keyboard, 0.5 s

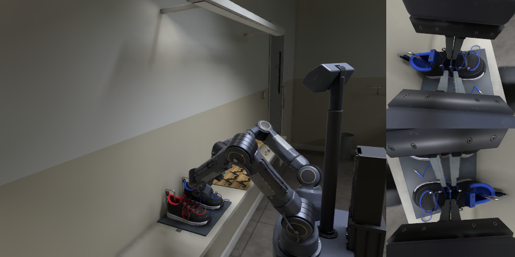R 50 611 1267, -32 94 13, -82 -34 45, 2. L 19 618 1217, 11 69 72, 82 34 -46, 11. Base. Camera 719, -1 23 97, 100 4 0

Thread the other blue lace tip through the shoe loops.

R> d7 r9 w13 k12 q5 j6 x2 L> d12 r29 w7 k12 q5 j6
